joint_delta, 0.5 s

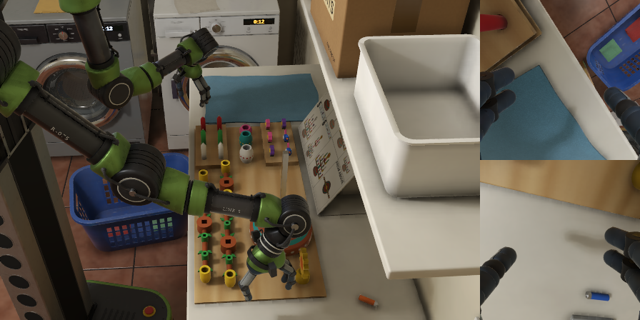R joints -5 38 41 -17 -111 -28, 626 -197 99, 6 2 -100, 85 53 7, 82, tips 0 -50 146, 12 49 147, -12 49 147. L joints 52 0 98 -37 -104 -85, 262 545 104, 4 -4 -100, -90 43 -5, 83, tips 0 51 146, 12 -50 147, -12 -50 147. Torso joints 816. Base. Camera 707 -1022 1233, -13 74 -66, 99 17 0

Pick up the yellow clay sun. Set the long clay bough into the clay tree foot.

R447448625342619149470t500519499i500483499m500483499 L321401651576579324483t500491500i500509500m500509500 B500500500
